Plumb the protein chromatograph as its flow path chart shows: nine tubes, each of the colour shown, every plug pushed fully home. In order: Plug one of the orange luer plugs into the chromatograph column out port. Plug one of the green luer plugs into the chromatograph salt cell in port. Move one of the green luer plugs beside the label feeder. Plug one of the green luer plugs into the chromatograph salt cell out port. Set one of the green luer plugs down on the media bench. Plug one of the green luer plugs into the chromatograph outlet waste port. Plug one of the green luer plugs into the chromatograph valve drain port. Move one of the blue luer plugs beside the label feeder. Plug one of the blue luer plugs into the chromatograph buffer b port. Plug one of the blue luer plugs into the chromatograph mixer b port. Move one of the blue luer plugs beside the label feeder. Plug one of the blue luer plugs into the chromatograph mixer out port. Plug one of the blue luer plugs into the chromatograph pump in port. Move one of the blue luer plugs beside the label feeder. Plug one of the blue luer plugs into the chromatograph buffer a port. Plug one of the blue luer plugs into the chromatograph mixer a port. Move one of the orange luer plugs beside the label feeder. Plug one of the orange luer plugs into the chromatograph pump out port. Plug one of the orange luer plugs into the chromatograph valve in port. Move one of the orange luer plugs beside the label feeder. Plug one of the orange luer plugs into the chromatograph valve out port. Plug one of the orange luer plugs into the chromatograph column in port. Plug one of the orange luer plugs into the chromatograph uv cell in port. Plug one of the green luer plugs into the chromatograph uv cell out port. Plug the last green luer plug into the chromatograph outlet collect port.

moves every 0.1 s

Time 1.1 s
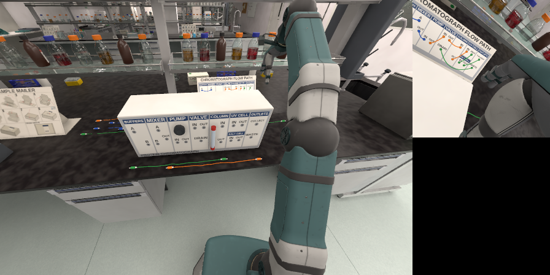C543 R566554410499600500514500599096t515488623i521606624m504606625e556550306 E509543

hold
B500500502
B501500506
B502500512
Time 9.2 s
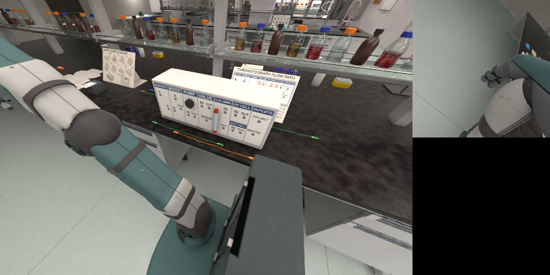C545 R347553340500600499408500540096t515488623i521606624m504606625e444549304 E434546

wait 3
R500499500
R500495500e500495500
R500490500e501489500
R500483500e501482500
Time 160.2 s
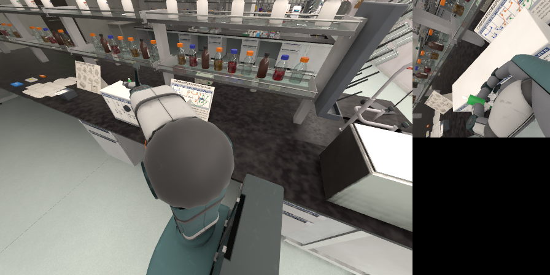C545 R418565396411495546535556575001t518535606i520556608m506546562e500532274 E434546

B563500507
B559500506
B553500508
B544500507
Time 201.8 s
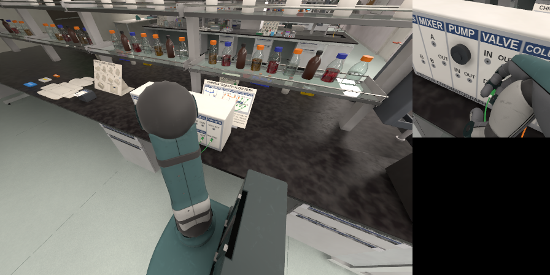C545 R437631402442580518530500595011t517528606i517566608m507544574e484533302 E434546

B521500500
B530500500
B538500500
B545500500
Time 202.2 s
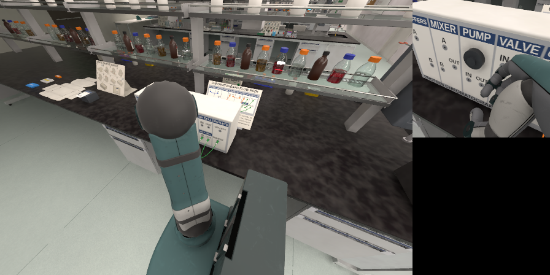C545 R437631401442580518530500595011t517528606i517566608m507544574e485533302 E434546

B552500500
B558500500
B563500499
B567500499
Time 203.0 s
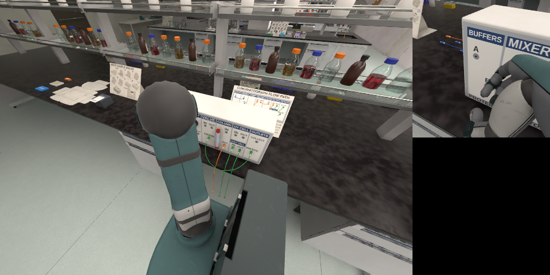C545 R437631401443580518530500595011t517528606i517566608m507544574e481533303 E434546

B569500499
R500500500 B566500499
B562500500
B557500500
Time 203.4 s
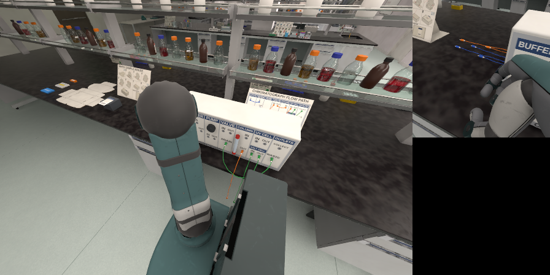C545 R437631401443580518530500595011t517528606i517566608m507544574e485533302 E434546

B551500500
B544500499
B537500500
B529500500
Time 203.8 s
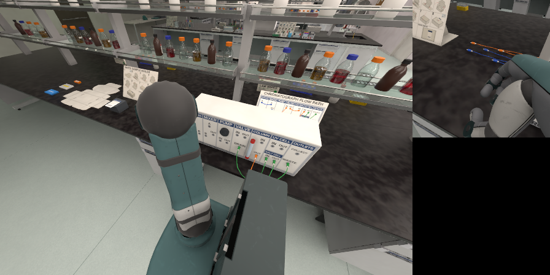C545 R437631401443580518530500595011t517528606i517566608m507544574e485533301 E434546

B520500500
B511500500
B505500500
B507500500
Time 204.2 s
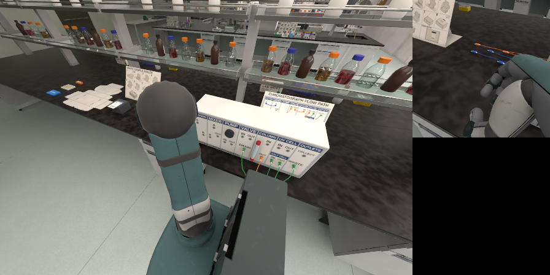C545 R437631402443580518530500595011t517528606i517566608m507544574e485533302 E434546

B515500500
B525500500
B533500499
B541500499
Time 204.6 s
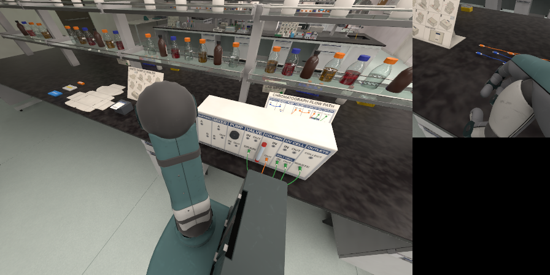C545 R437631401442580518530500595011t517528606i517566608m507544574e485533302 E434546

B548500499
B555500499
B561500499
B565500499
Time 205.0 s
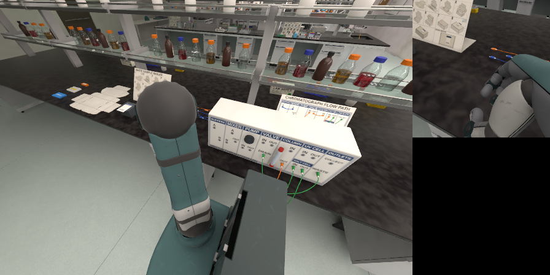C545 R437631402442580518530500595011t517528606i517566608m507544574e485533302 E434546

B568500499
B570500499
B571500499
B571500498
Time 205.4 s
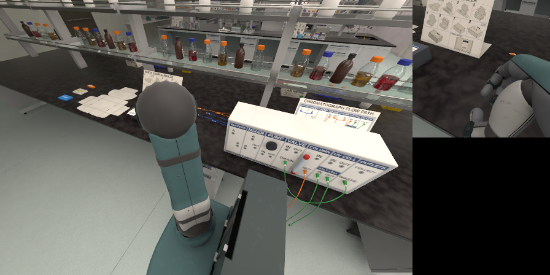C545 R437631401443580518530500595011t517528606i517566608m507544574e485533302 E434546

B571500498
B568500499
B564500499
B559500499
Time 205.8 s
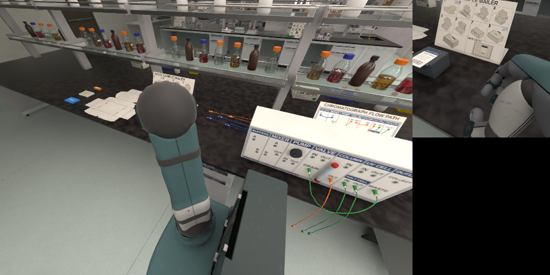C545 R437631401443580518530500595011t517528606i517566608m507544574e485533301 E434546

B553500499
B547500499
B540500499
B532500500
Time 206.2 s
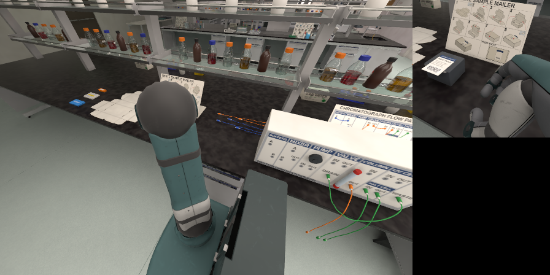C545 R437631401443580518530500595011t517528606i517566608m507544574e483533302 E434546

B523500500
B514500500
hold
hold
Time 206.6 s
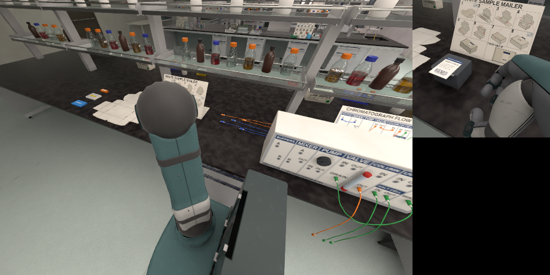C545 R437631401443580518530500595011t517528606i517566608m507544574e485533301 E434546

B500500500
R500497500
R499491500e500491500
R500483500e500482501
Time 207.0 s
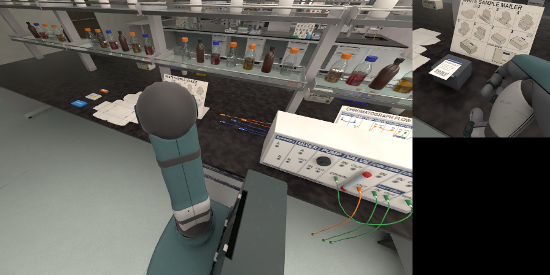C545 R437631401443580518530500595011t517528606i517566608m507544574e485533301 E434546

R501479500e500478501
R500481500e499479501
R500487500e499485501
hold
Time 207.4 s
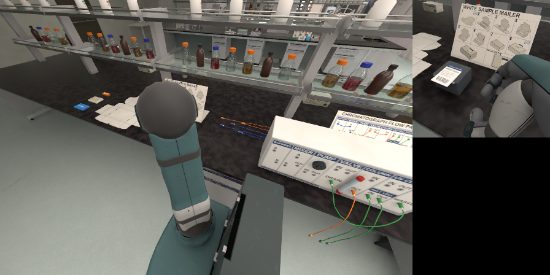C545 R437631402443580518530500595011t517528606i517566608m507544574e485533302 E434546

hold
hold
hold
hold
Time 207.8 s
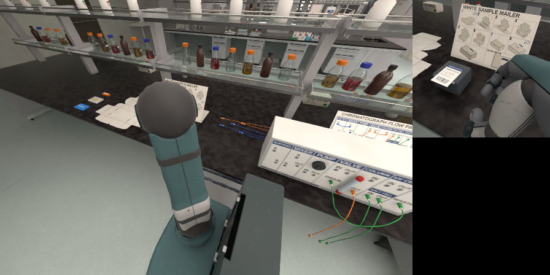C545 R437631402443580518530500595011t517528606i517566608m507544574e485533302 E434546

R511503503500501498500
R523506506500502496500
R535509509500503494500
R542511512500504493500
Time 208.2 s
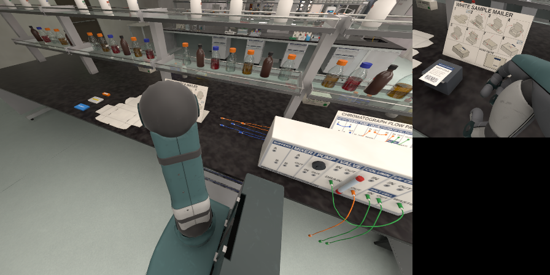C545 R446634404447583520533498594011t517528606i517565608m507544574e486534303 E434546

R547513513500505492500
R549513514499505492500
R550513514499505492500
R551513514499504492500
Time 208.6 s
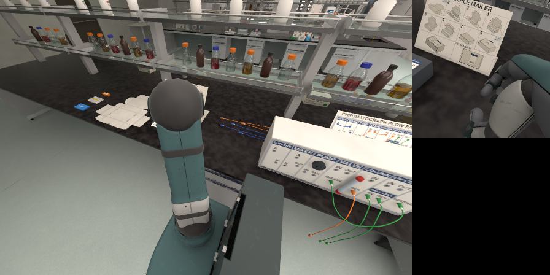C545 R465639410458588522539495592011t517528606i517565608m507544574e488535308 E434546

R551514514498504492500
R551513514498504492500
R552513514498504492500
R552513514498503492500
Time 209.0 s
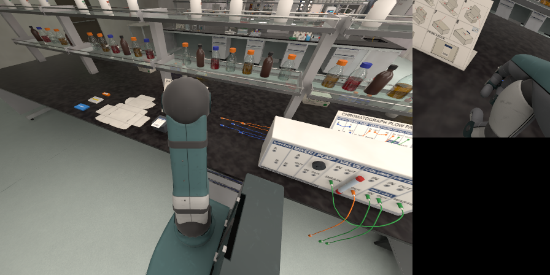C545 R486645416469593522543493590011t517528606i517565608m507544574e492537315 E434546

R552514514497503492500
R551513514497503493500
R551513513497502493500
R552513513497502493500
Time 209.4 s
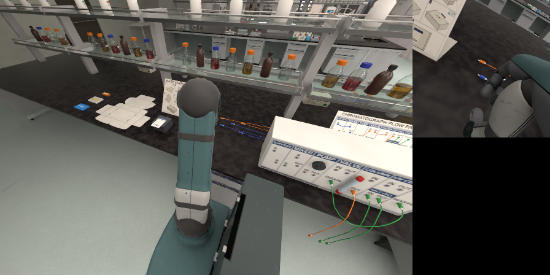C545 R507651422480596518545493589011t517528606i517565608m507544574e498541323 E434546

R551513513497502493500
R551513513496501494500
R551513514496501494500
R551514514496500494500
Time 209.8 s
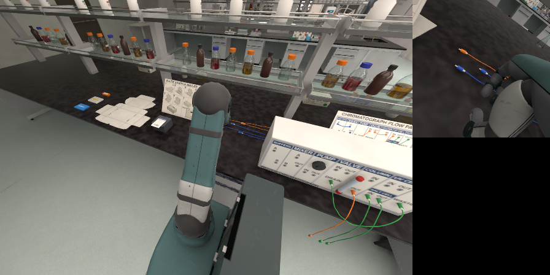C545 R526656427487598513546494588011t517528606i517565608m507544574e506548332 E434546

R551514513496500494500
R550513513496499494500
R550513513496499494500
R550514514496499495500
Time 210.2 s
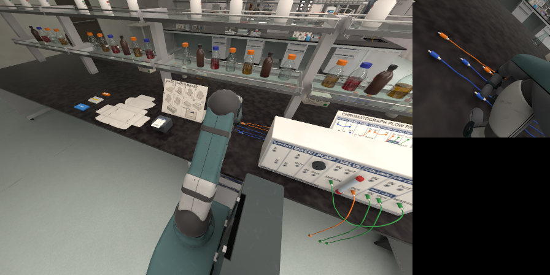C545 R550663434497600506545496589011t517528606i517565608m507544574e515557340 E434546

R549516514496499495500
R547519515496498495500
R542525518497498496500
R537530520498499497500
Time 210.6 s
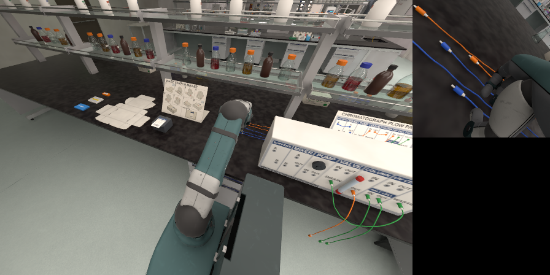C545 R567670440502600500543499590011t517528606i517565608m507544574e525571348 E434546

R529533520499499498500
R520533518500499498500
R512528514
R507520511
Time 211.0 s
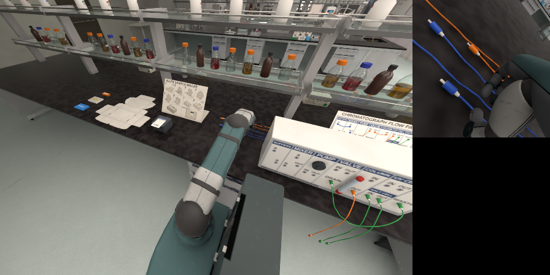C545 R578684447505600497542501591011t517528606i517565608m507544574e531589354 E434546

R503510506
hold
R499500500500500500500
hold
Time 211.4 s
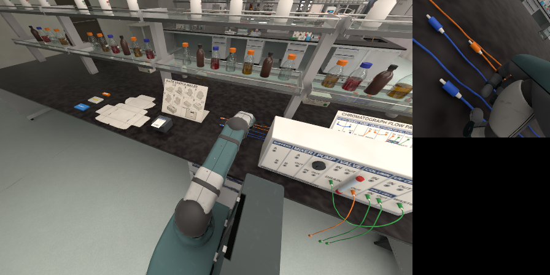C545 R580688450505600498542500591011t517528606i517565608m507544574e531592355 E434546

hold
R492503506501500501500
R484507512501501502500
R482512512501501503500
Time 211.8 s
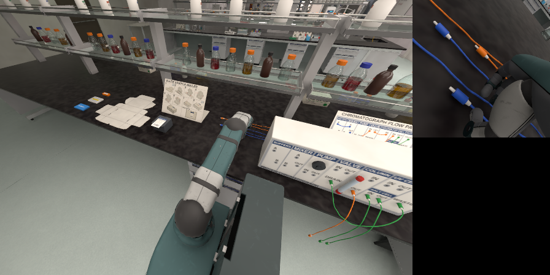C545 R575690453503600498542500591011t517528606i517565608m507544574e530594356 E434546

R485513510501501502500
R492511505501501501500
R497508502t500505500i500495500
R499506500
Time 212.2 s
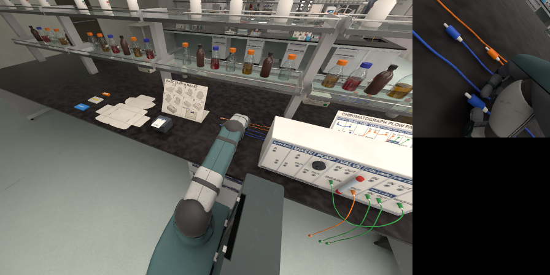C545 R572694455501600500543500590008t517530607i518564608m507544574e529598358 E434546

R499504500500500500500
Ri500495500
Rt500501500i500500501
Rt500502500i500501500
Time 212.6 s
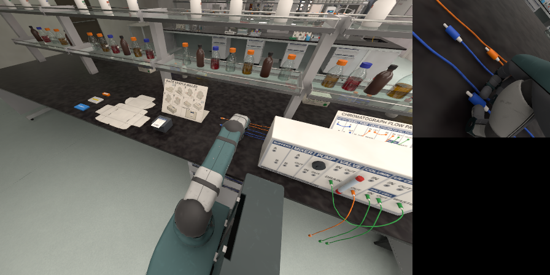C545 R572694455501600500543500590004t517533607i518562608m507544574e529598358 E434546

Rt500503500i500501500
hold
Rt500503500
R499499499
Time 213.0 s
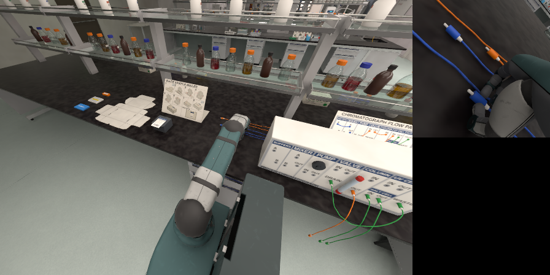C545 R572694455501600500543500590002t517536607i518563607m507544574e529598358 E434546

R499495499
R500490500
R500486500t500499499i500497499
R500484500t501503497i501493497m500500497
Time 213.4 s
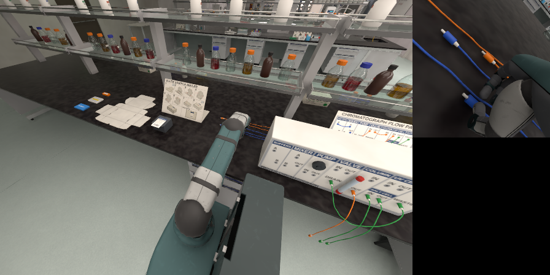C545 R572690455501600500543500590001t517537606i518562608m507544574e528595358 E434546

R500484500t500502500i500495500m499500500
R500490500i500496501m500500501
Ri500497501m500500502
Ri501495500
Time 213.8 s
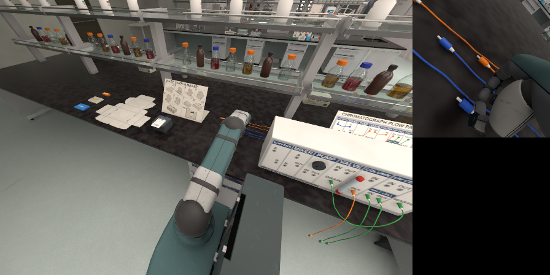C545 R572686455501600499543500590000t517539606i519556608m506543574e528593357 E434546

R500500500t500503500i501495500
Rt500504500i500496500
Rt500500499i500499500
Rt501504497i501495497m500500498
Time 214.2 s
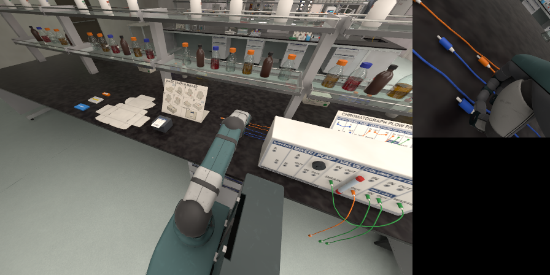C545 R572686455501600499543500590000t517540606i519553608m506543574e528593357 E434546

R501500500t501502498i501497498m500500497
Rm500500497
Ri500498499m500500497
Rm500500497
Rm500500497
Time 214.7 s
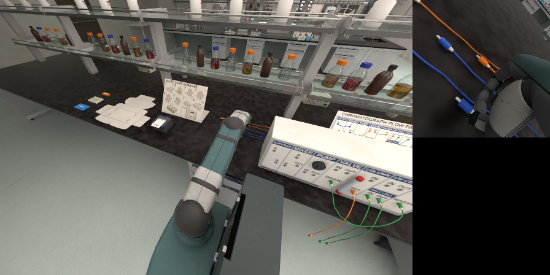C545 R572686455501600499543500590000t518541606i519552608m507544569e528593357 E434546

Rt500501500i500499500m500500499
Rt500495502i499505500m500500502
Rt500490501i499511500m500499504
Rt500489500i499513500
Ri499509500m500500502
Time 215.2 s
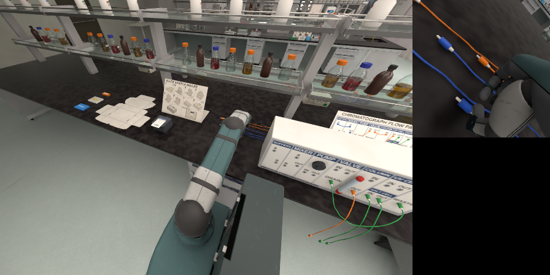C545 R572686455501600499543500590004t518533607i518561608m507543572e528593357 E434546

Rt500496500m500501502
Rt500498500
hold
hold
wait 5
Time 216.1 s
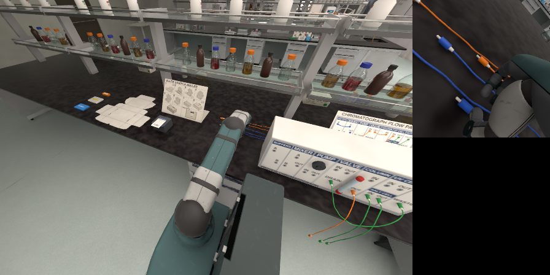C545 R572686455501600499543500590011t518528606i518565608m507544574e528593357 E434546

R500506501501501501500
R501513502501503502500
R501516502
R501514501
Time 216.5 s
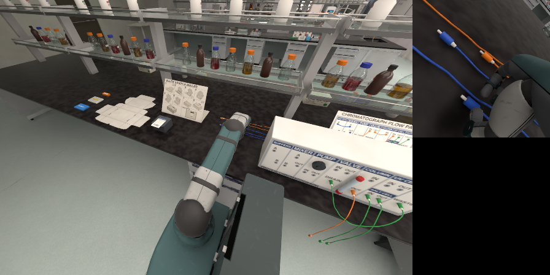C545 R572692455499600500545500589011t518528606i518565608m507544574e529597358 E434546

R500511500501501500500
R500508500t500505500i501495500
R500506500500500500500
R500503500i500495500
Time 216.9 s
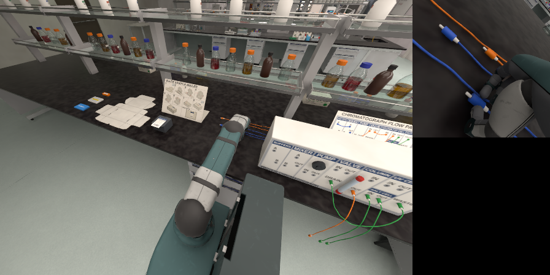C545 R573694456499600501546499589006t518532607i518562607m507544574e529599358 E434546

R499503499i500498500
Rt500501500i500501500
R499503499t500502500
Rt500503500
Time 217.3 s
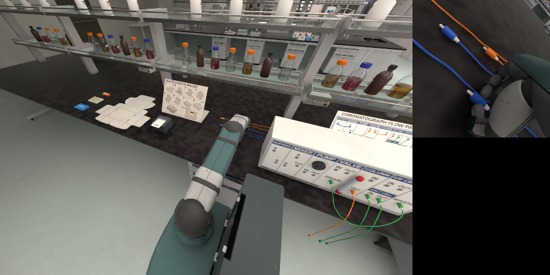C545 R573694456499600501546499589003t518534607i518562607m507544574e529600359 E434546

Rt500503500
R499502499t500503500i499501501
R499498499
R499494499t500498499i500499501
